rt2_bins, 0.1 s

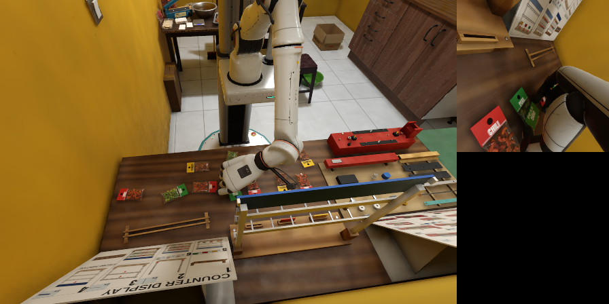R 554 -129 14, -36 -15 -92, 37 -93 1, 34, tips 21 28 162, 22 105 165, 9 62 105, -14 58 91, -30 55 83. Base. Camera 940 -200 743, -60 9 -79, 13 99 1

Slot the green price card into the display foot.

0 128 129 128 124 140 128 189 129 127 129 128 128 128 128 128 128 128 128 128 128 128 128 128 128 128
